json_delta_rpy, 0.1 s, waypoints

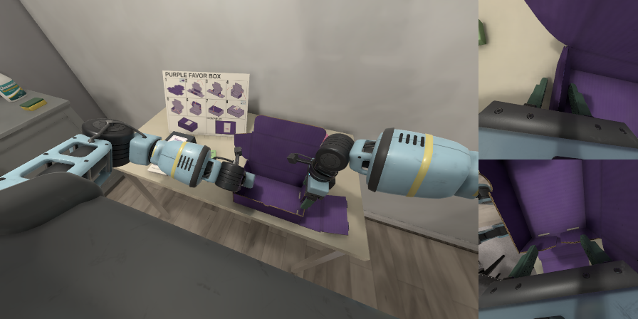R 484 -98 85, 0 2 -100, 100 2 0, 83. L 508 132 33, 58 -2 -82, -2 -100 1, 42. Base. Head 20 50. Camera 160 25 574, 61 22 -76, 34 -94 0

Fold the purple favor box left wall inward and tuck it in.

{"right": {"position": {"x": -2.7, "y": -2.1, "z": -14.9}, "rotation": {"roll": -0.6, "pitch": 0.9, "yaw": -0.2}, "grip": 0.77}, "left": {"position": {"x": 3.1, "y": 8.0, "z": -22.0}, "rotation": {"roll": 0.0, "pitch": -1.4, "yaw": 0.1}, "grip": 0.31}, "base": {"forward": 0.2, "left": -0.4, "turn_left": 0.0}, "head": {"pan": -0.5, "tilt": -0.2}}
